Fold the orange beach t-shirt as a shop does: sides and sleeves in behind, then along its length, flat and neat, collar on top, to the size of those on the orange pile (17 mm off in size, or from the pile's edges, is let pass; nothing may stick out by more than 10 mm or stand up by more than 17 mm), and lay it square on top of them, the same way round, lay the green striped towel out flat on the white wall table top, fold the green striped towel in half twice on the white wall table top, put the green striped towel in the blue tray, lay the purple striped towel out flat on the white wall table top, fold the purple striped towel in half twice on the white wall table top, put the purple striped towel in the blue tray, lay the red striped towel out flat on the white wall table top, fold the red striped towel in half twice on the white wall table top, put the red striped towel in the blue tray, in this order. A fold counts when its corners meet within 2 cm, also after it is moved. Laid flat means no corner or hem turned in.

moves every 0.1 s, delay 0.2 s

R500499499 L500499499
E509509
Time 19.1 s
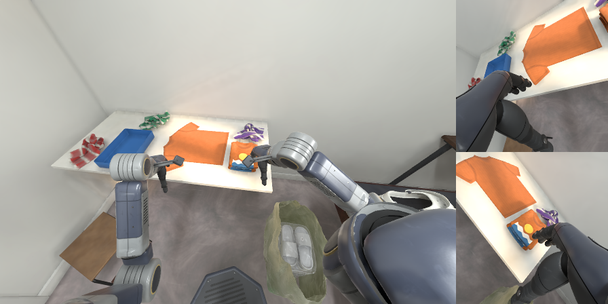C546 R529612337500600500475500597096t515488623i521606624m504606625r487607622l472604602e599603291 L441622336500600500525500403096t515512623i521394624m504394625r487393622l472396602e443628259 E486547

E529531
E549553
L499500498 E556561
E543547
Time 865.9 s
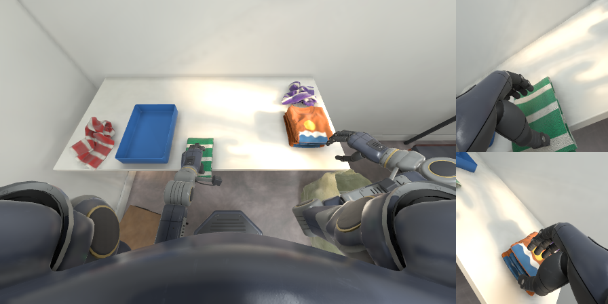C562 R599621319481593532454463580044t515517624i521576626m504577626r487577622l473579609e566627263 L473646319508595532505531405080t514500625i521406625m504405626r487405621l472404607e463611200 E500562

L493503493500501504500
hold
hold
hold
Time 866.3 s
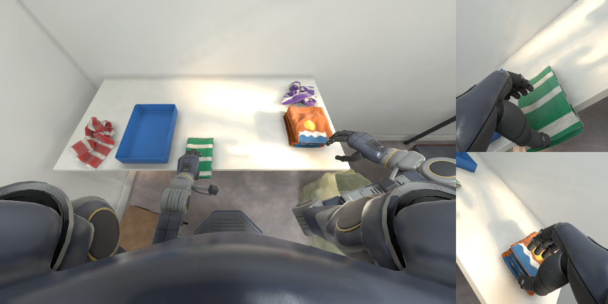C562 R599621319481593532454463580044t515517624i521576626m504577626r487577622l473579609e566627263 L469649314500595531500531405080t514500625i521406625m504405626r487405621l472404607e461607196 E500562

L499500499
Le507498500
Le513497500
Lt501505500i500495500m500495500r500495500l500496498e513495499
L500501497503500500500
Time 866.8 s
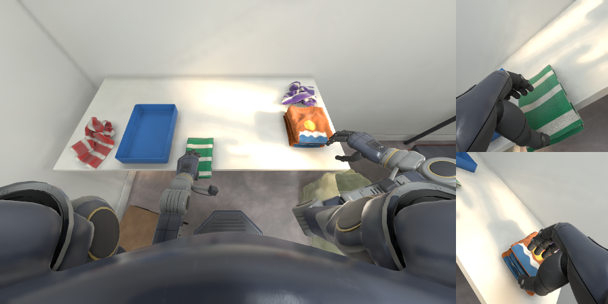C562 R599621319481593532454463580044t515517624i521576626m504577626r487577622l473579609e566627263 L468649314500595531500531405080t514500625i521406625m504405626r487405621l472404607e463606196 E500562

L500504495505500500500
L500507492507500500500t500501500
L499509491510500500500
L499512492511500500500
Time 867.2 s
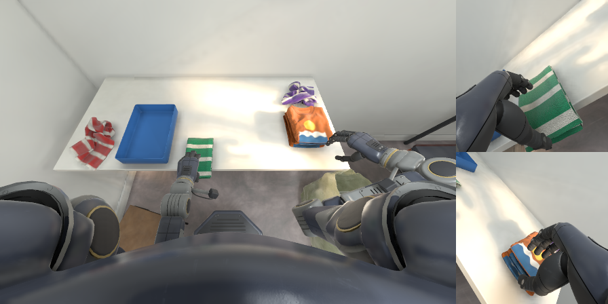C562 R599621319481593532454463580044t515517624i521576626m504577626r487577622l473579609e566627263 L468650313500593536500536407090t515505625i521401625m504401626r487400621l472402606e466603194 E500562

L500514493511500500500
L501515494511500500500
L500515495511500500500
L499515496510500499500e495505502
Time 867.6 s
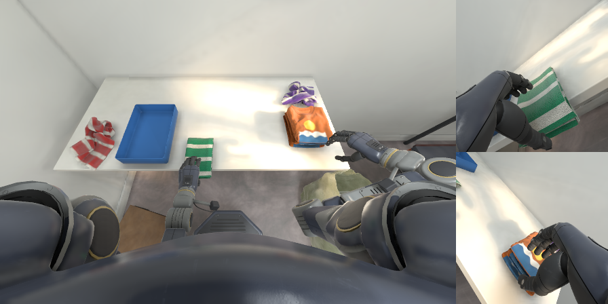C562 R599621319481593532454463580044t515517624i521576626m504577626r487577622l473579609e566627263 L469655310499586550500550414090t515506625i521401625m504401626r487400621l472402606e467598190 E500562

L499514497509500500500e493508503
L499511498507500500500e497507504
L499508499504500500500
hold
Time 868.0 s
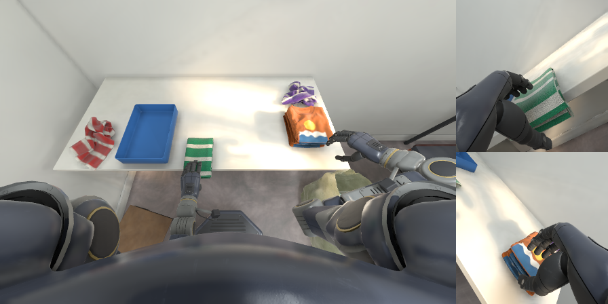C562 R599621319481593532454463580044t515517624i521576626m504577626r487577622l473579609e566627263 L469661309500578562500562422090t515506625i521401625m504401626r487400621l472402606e466599190 E500562

hold
hold
L500503499503500500500
L500505499506500500500
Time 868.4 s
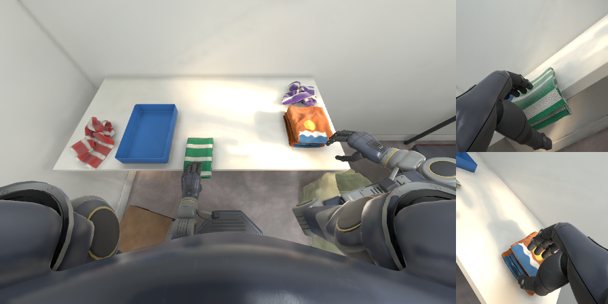C562 R599621319481593532454463580044t515517624i521576626m504577626r487577622l473579609e566627263 L469662310500577564500564423090t515506625i521401625m504401626r487400621l472402606e466600191 E500562

L499507500508500500500
L499508501509500500500
L499507503508500500500
L499505505505500499500
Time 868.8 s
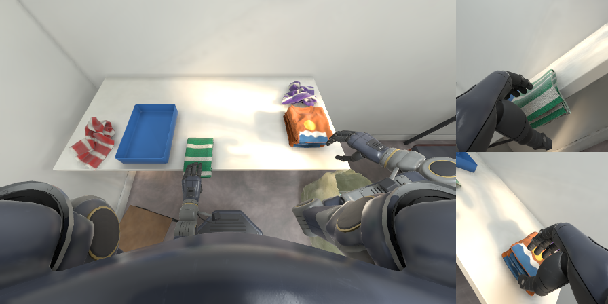C562 R599621319481593532454463580044t515517624i521576626m504577626r487577622l473579609e566627263 L469664310499570571500571430090t515506625i521401625m504401626r487400621l472402606e466602193 E500562

L499503509503500499500
L500502512502500500500
L500501513
L499500514
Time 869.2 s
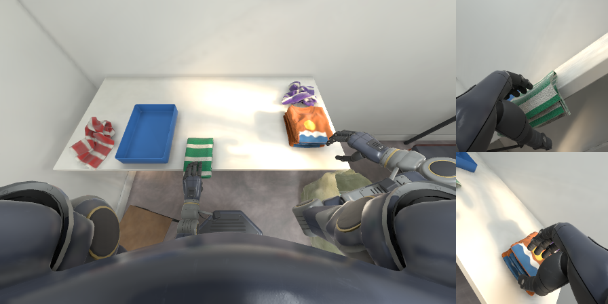C562 R599621319481593532454463580044t515517624i521576626m504577626r487577622l473579609e566627263 L469666313500565576501576435090t515506625i521401625m504401626r487400621l472402606e465607197 E500562

L499499514
L500496512
L500492510498500500500
L499489509497500500500
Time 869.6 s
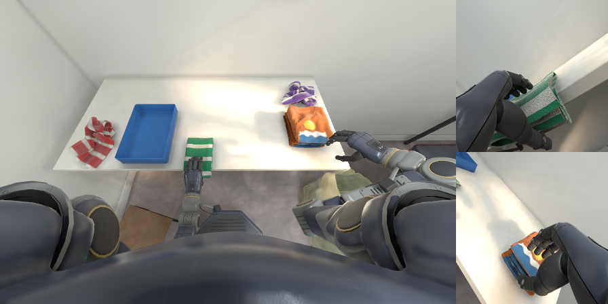C562 R599621319481593532454463580044t515517624i521576626m504577626r487577622l473579609e566627263 L469666320500565576500576435090t515506625i521401625m504401626r487400621l472402606e465610200 E500562

L499488507496500500500
L499487505494500500500
L499487504493500500500
L499488503493500500500
